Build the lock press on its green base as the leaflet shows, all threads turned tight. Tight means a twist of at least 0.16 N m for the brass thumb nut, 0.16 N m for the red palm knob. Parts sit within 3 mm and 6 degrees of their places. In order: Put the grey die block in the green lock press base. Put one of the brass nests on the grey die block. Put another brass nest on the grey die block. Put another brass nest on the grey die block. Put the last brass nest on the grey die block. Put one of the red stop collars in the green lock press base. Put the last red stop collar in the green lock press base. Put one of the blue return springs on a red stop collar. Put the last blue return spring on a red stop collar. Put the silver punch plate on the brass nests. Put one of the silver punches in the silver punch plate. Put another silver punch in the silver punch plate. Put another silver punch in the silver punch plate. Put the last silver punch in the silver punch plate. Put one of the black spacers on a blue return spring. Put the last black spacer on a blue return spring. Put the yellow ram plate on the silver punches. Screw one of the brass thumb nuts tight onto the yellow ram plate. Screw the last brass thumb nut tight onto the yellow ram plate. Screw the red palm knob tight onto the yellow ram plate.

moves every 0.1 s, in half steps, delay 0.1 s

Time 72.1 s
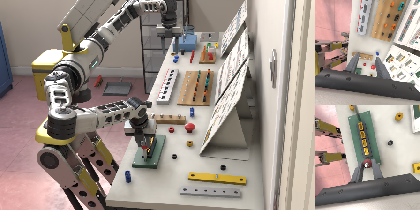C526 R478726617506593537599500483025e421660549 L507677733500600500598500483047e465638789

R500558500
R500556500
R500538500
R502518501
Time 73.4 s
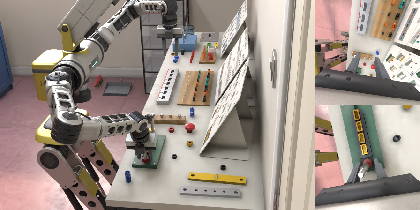C526 R477738617506593537599500483037e424665550 L507678731500600499599500483042e465638789

R500420500e486472497 L497570434488500502500
R500414500e486470497 L497584421483500504500
R500420500e488476497 L496590414480500503500
R500440500499500502500e493484497 L497592412478500502500
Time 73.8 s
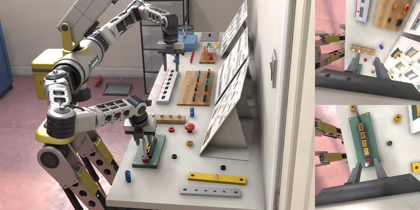C526 R477721617507593537599499483037e421659549 L507694716497599490598501483042e471639785

R500456496497504501500e496486500 L497590412477500504500
R497468481492518503500 L497590412477500504500
R491476464485530505500 L497590412480498503500
R482480448477544508500 L497584417482498501500e543530453
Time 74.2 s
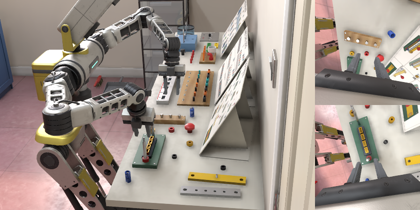C526 R477711614508594532597500474037e419656549 L506714697495596474598501483042e481646778

R477488435473554513500 L498578426482500501500
R474500431472558517500 L498564445487500501500
R474514436473560519500 L496548466491500501500
R472532446476560523500 L498534484
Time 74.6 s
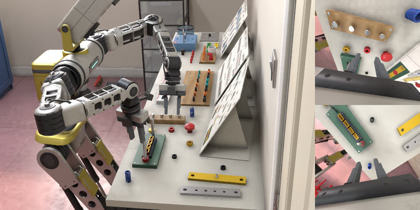C526 R472710600507599510579500438037e413656548 L505729683493593464599501483042e489653768

R472546458479558524500 L500524496
R476552473482552523500 L502512501
R481550484487544521500
R487540490491532516500
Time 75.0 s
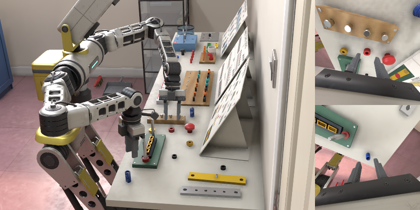C526 R467718593493600496550500414037e416657548 L505734682493593463599500483042e490656767

R491530496496520509500e517498505
R492522499498508504500
R490516498
R492510499500500500500
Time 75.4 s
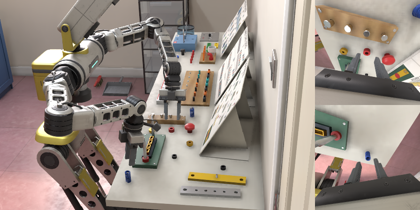C526 R464726591484598494535500406037e419657549 L505734682493593463599500483042e490656767

hold
hold
L498514495
R500500500 L494528487
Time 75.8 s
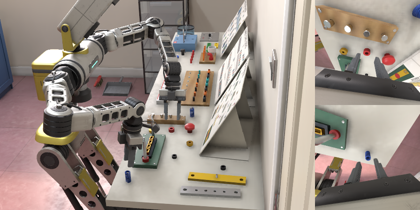C526 R464727591484598494535500406037e419658549 L505734682494593463599500483042e490656767

L495534485
L496530488
L496530490
L497526490
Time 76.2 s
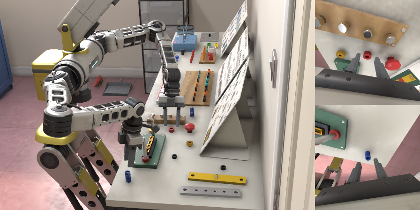C526 R464727591484599494535500406037e419658549 L504741679493593463599500483042e492659764

L499518493
L500508496
hold
hold
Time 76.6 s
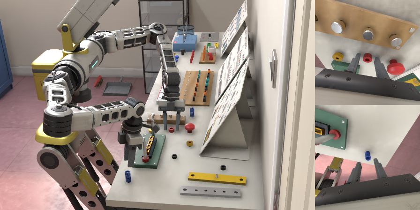C526 R464727591484599494535500406037e419658549 L504744678493593463599500483042e493662761

L500500500500500500460
L500500500500500500460
L500500500500500500460
L500500500500500500490
L500500500500500500490
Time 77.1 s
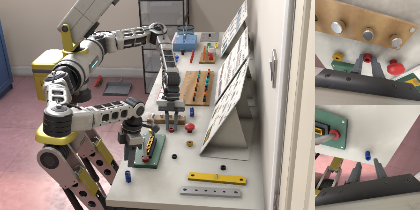C526 R464727591484599494535500406037e419658549 L504744678493593463599500483025e493662761

L500500500500500500490
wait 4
L500488500
L500476500
L500466500
L496456498e497472503
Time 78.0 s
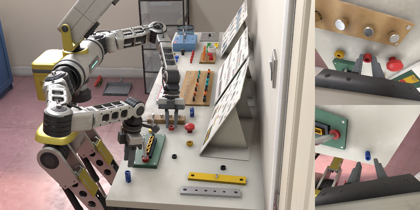C526 R464727591484599494535500406037e419658549 L504741678494593463599500483025e493660762

L491432490e496460505
L482412482e495454502
L467406469e497448490
L453412455500500500500
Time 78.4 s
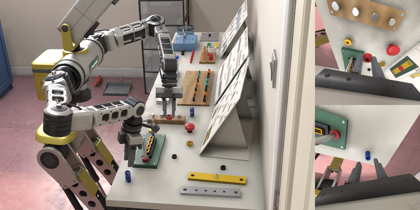C526 R464727591484599494535500406037e419658549 L501725675494593463599500483025e492652763

L444422447
L438438445
L447460450
L459480462
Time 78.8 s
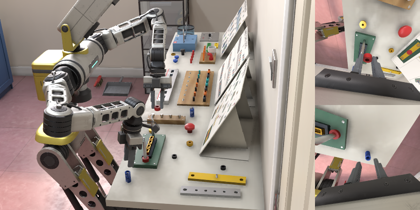C526 R464727591484598494535500406037e419658549 L489709664494593463599500483025e493642755

L478500480
L494514493
L501518498
L501516498
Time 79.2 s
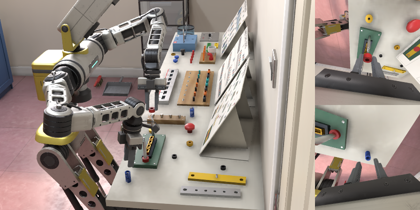C526 R464727591484598494535500406037e419658549 L485710660494593463599500483025e494641750

L500510500
hold
hold
hold
L499506502
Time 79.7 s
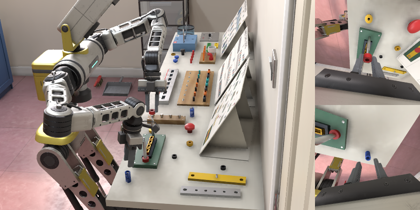C526 R464727591484599494535500406037e419658549 L485712660494593463599500483025e494642749

L499514502
L500520500498500499500e502502496
L500520500
L500520500500500500500
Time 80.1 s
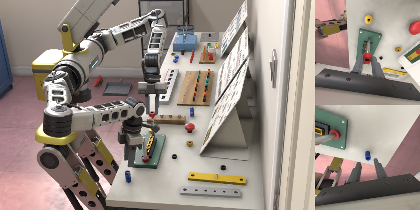C526 R464727591484599494535500406037e419658549 L485715660494593463599500483025e495642749

L498520499
L500518500
L500518500
L500532500
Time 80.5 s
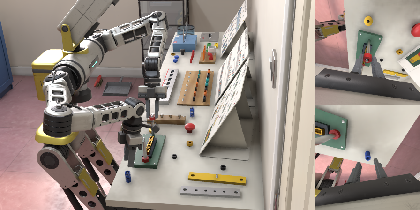C526 R464727591484599494535500406037e419658549 L485719660494593463599500483025e495644748

L502552501
L502560501
L502560501
L501560503
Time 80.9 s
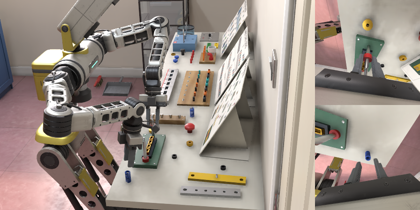C526 R464727591484599494535500406037e419658549 L484730660493592463599500483025e497650746

L502558501e506528485
L502540501
L502518501
L502506501
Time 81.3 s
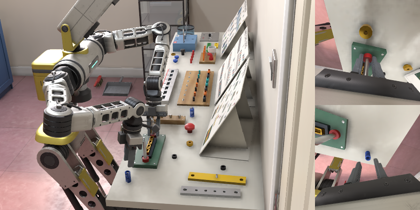C526 R464727591484599494535500406037e419658549 L485740660494593463599500483025e498656744

hold
hold
L500500500
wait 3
L500500500500500500512
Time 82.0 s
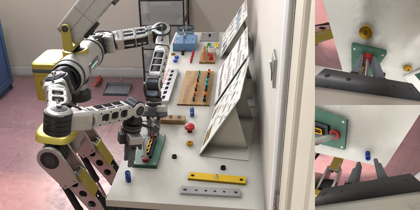C526 R464727591484599494535500406037e419658549 L485740660494593463599500483025e498656744

R501504498 L500498500
R497518497 L500484500
R493532495 L500464500
R493538495 L501438498
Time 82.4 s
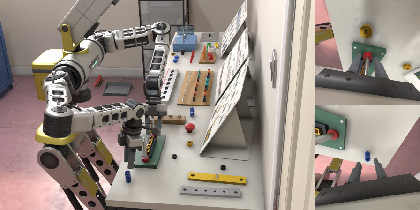C526 R463729591484598494535500406037e418658549 L485738660494593463599500483037e498655744

R494536498 L500418500
R494534498 L500412500
R494532498 L500420500e487454516
R496522498 L502438501e488462513
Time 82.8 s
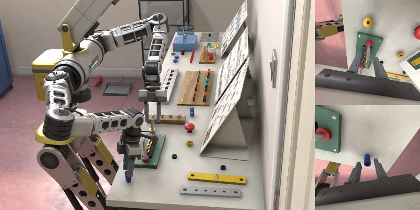C526 R462737590484598494535500406037e419661549 L485721660494593463599500484037e496647748

R498510499500500500463 L506456507502498501500
L526476528504492500500
L549490550509486499500
L570506572515480500500
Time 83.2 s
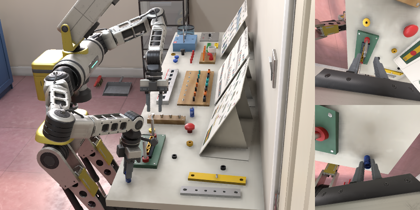C526 R461739590484598494535500406019e419661549 L488712664496593465599500488037e494641751

L584518586520474499500
L587522594524470499500
L586522595526468500500e487496527
L586522595525468502500e491498518
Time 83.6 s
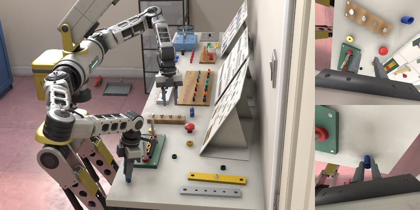C526 R461739590484598494535500406019e419661549 L506716683501598479600500508037e490642761

L585522593523470503500e495504513
L579522586520474504500e499508508
L569522575517478505500
L549526554512484503500
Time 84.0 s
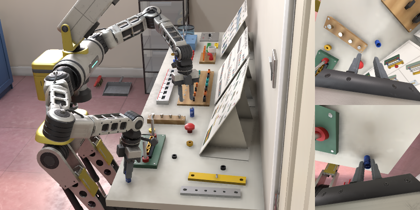C526 R462739590484598494535500406019e419661549 L524720702501600495596501528037e489643765

L528532533508490501500
L510528517
L501520509
L497510503
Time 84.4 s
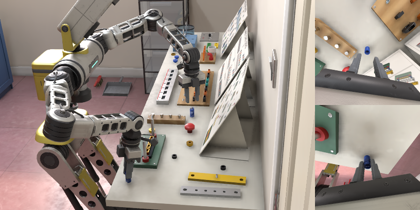C526 R462739590484598494535500406019e419661549 L529726709500600500594500535037e490646764

hold
L500502500
hold
hold
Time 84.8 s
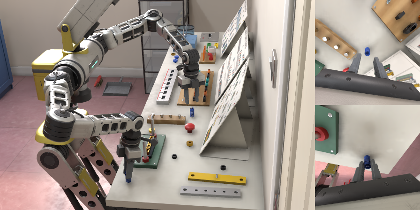C526 R461739590484598494535500406019e419661549 L529727709500600500594500535037e490646765

hold
R500490500
R500478500
R501468503500492500500
R504460506499482502500
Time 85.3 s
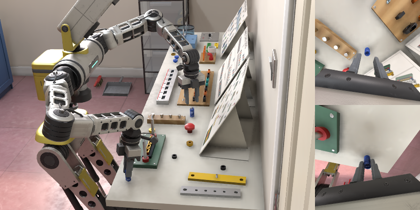C526 R462737590484598494535500406019e418661549 L529727709500600500594500535037e490646765

R512446518500468500500
R520434532500456500500
R527430545500444500500e550464514
R533432552499436502500
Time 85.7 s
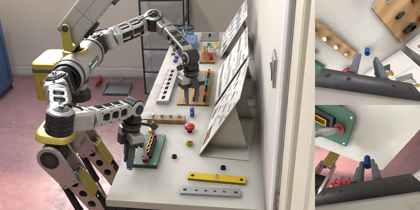C526 R463727593485599491551500414019e421658549 L529727709500600500594500535037e490646765

R535434557499434502500
R535438557502436501500
R534442555502444501500
R531450551500452500500
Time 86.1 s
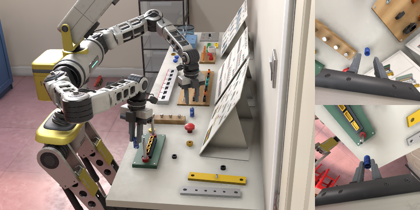C526 R471711606491598485588500453019e435649555 L529727709500600500594500535037e490646765

R527466545500462500500
R522484537500474500500
R513502520500486500500
R504514506501494498500e505498504
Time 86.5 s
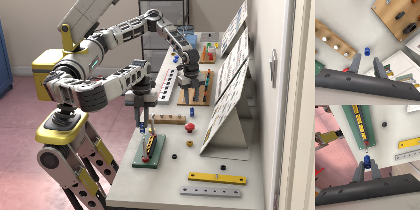C526 R477703615496598483598500478019e445645562 L529727709500600500594500535037e490646765

R500518500
R500516500
R500510500 L500500500
hold
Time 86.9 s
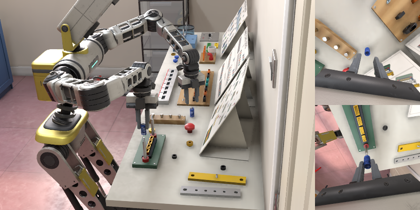C526 R478706617497598483599500483019e446645562 L529727709500600500594500534037e490646765

hold
hold
R500508500
R501514503502500501500
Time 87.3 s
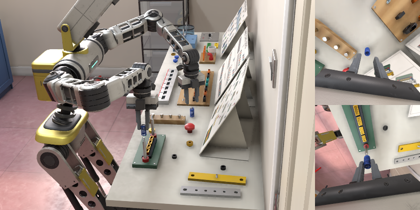C526 R478707617497598483599500483019e446645562 L529727709500600500594500535037e490646765

R499518502
R500520500
R500520500
R500520500
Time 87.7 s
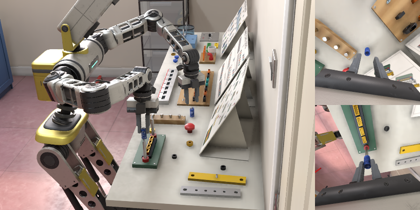C526 R478711617497599483599500483019e447647562 L529727709500600500594500535037e490646765

R500518500
R500516500
R499528502
R501544503
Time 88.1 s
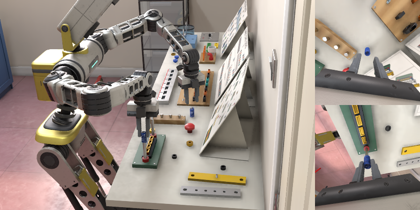C526 R477715616497598483599500483019e447649562 L529727709500600500594500535037e490646765

R502550501
R501548503
R501548503
R503546503
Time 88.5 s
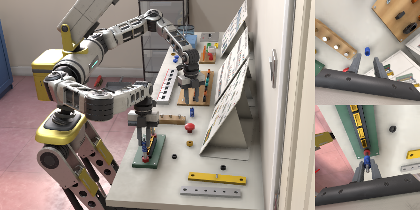C526 R477726616497598483599501483019e449654563 L529727709500600500594500535037e490646765

R503534503
R501518503e505500504
Re505496504
hold
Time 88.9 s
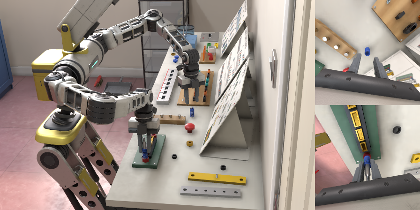C526 R477732616497599483598500483019e450657563 L529727709500600500594500535037e490646765

hold
R501502503500500500513
R500498500 L500504500
R500484500 L500518500
R501464498 L500532500
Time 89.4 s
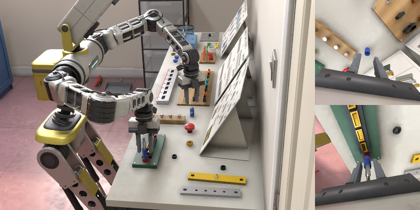C526 R477732616497598483599500483032e450657563 L529727709500600500594500535037e490647765

R500442500 L500538500
R500426500 L500536500
R500434500 L498534499
R502452496501504503500 L500532500
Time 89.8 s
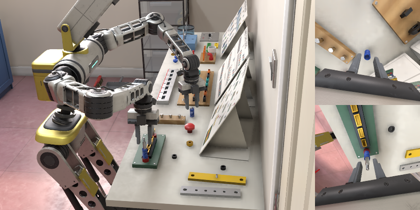C526 R477720616497599483599500483032e448652562 L529735709500600500594500535037e491650763

R514462486502514501500 L500522500
R530466473505524498524 L500510500500498500463
R552482452508540497500
R572500434510552496500
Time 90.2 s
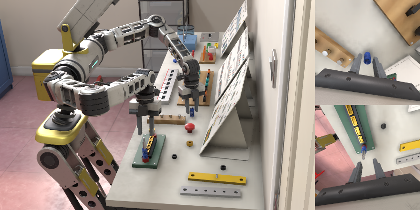C526 R480712614496599485597500476032e445648561 L529740709500600500594500535032e492653763

R581516427511560494500e487510490
R583524428512566492500
R583526428511568489500
R581530429510568487500
